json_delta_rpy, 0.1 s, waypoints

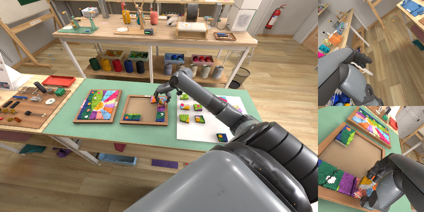R 545 -328 66, -1 -1 -100, 72 69 -1, 42, tips 17 16 124, 26 74 125, 6 75 124, -14 43 56. L 483 477 309, 0 1 -100, -39 -92 -1, 96, tips 17 13 122, 29 -106 123, 6 -107 125, -18 -107 121. Base. Head -31 50. Camera 116 -40 632, 54 -33 -77, -52 -85 0

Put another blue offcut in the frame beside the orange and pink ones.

{"right": {"position": {"x": 23.3, "y": 53.7, "z": -8.0}, "rotation": {"roll": 0.6, "pitch": -0.4, "yaw": 11.3}, "grip": 0.29, "thumb": {"thumb_x": 0.7, "thumb_y": 10.7, "thumb_z": -1.7}, "index": {"index_x": 0.1, "index_y": -5.3, "index_z": -1.4}, "middle": {"middle_x": 0.0, "middle_y": -4.6, "middle_z": -1.0}, "ring": {"ring_x": 0.2, "ring_y": 0.1, "ring_z": 0.0}}, "left": {"position": {"x": 0.0, "y": 0.8, "z": -0.3}, "rotation": {"roll": -0.1, "pitch": 0.0, "yaw": 0.0}, "ring": {"ring_x": 0.0, "ring_y": -0.5, "ring_z": -0.2}}, "base": {"forward": 1.0, "left": 0.0, "turn_left": 0.0}, "head": {"pan": 0.7, "tilt": -0.1}}
